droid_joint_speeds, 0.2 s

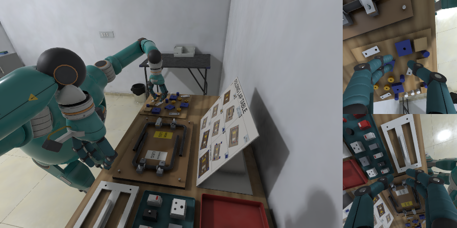R joints 116 101 -52 112 117 -112 -119, 406 -345 238, 0 0 -100, -97 25 0, 26, tips 0 -22 145, 12 21 147, -12 20 147. L joints 116 94 -72 132 -73 88 -133, 388 253 102, 0 0 -100, -95 33 0, 31, tips 0 25 145, 12 -23 146, -12 -23 146. Torso joints 354. Base. Camera 647 -591 563, -18 82 -55, 98 19 -4

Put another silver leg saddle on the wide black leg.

[0.00, 0.00, 0.00, 0.00, 0.00, 0.00, 0.00, 0.80, 0.000, 0.000, 0.000, 0.000, 0.000, 0.000, 0.000, 0.000, 0.000, -0.27, 0.74, 0.06, 0.06, 0.03, -0.07, -1.20, 0.75, 0.000, 0.000, 0.000, 0.000, 0.000, 0.000, 0.000, 0.000, 0.000, 0.000, 0.000, 0.000, 0.00]
